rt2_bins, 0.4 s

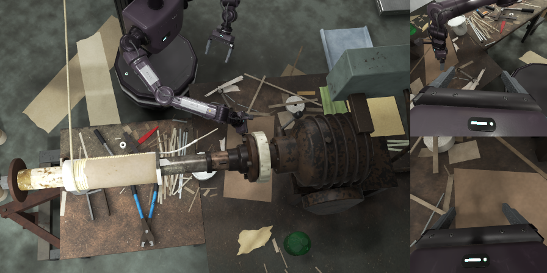R 749 -71 36, 44 42 -79, 69 -72 0, 110. L 411 47 255, 24 -71 -66, -97 -12 -23, 110. Camera 964 -882 2060, -17 29 -94, 78 62 5

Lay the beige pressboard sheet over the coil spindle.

0 129 127 115 128 128 128 0 128 128 128 128 128 128 0
